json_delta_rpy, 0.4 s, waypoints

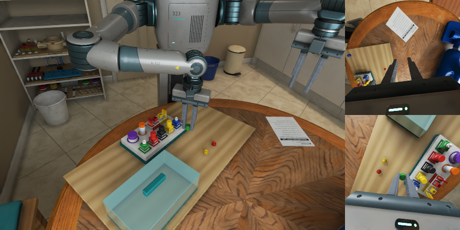R 541 -72 857, 0 0 -100, -48 -88 0, 20. L 615 272 1055, 0 0 -100, 77 64 0, 36. Camera 1129 -252 1382, -78 15 -61, 17 99 3

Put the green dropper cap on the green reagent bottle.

{"right": {"position": {"x": 31.8, "y": -126.1, "z": 28.6}, "rotation": {"roll": 0.2, "pitch": 0.0, "yaw": 48.8}, "grip": 0.08}, "left": {"position": {"x": 0.0, "y": -0.4, "z": 0.2}, "rotation": {"roll": 0.1, "pitch": 0.0, "yaw": 0.0}}}
